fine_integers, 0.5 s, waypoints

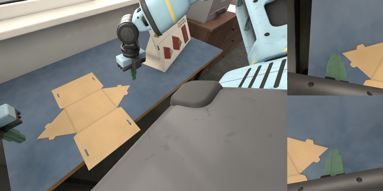R 505 -324 47, 0 1 -100, -15 -99 -1, 0. L 568 116 47, 0 1 -100, -13 -99 -1, 0. Base. Camera 193 -55 429, 42 -46 -79, -74 -67 0
50522,-32441,4677,-31271,2282,-51,0,56823,11607,4710,-31268,2116,16,0,0,0,0

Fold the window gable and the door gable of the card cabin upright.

50565,-32469,1880,-31331,2279,35,0,56731,11608,1958,-31272,2144,40,102,14,2,1
